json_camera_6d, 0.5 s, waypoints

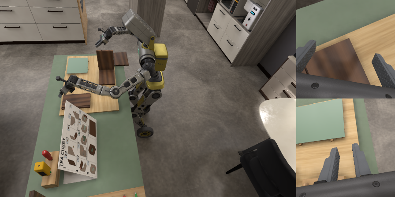R -486 -505 1654, -78 53 33, -27 -76 59, 24. L -624 -55 1317, -60 30 74, 42 -67 61, 100. Base. Camera 2019, 11 -63 -77
{"right": {"position": [-0.486, -0.505, 1.654], "rotation": [-0.559, -0.374, -0.740, -0.269, -0.762, 0.589], "gripper": 0.024}, "left": {"position": [-0.624, -0.055, 1.317], "rotation": [-0.680, -0.677, -0.280, 0.420, -0.673, 0.608], "gripper": 0.100}, "base": [0.000, 0.000, 0.000]}

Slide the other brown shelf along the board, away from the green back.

{"right": {"position": [-0.486, -0.505, 1.654], "rotation": [-0.559, -0.374, -0.740, -0.270, -0.762, 0.589], "gripper": 0.024}, "left": {"position": [-0.652, -0.029, 1.307], "rotation": [-0.753, -0.459, -0.471, 0.065, -0.765, 0.640], "gripper": 0.100}, "base": [0.000, 0.000, 0.000]}
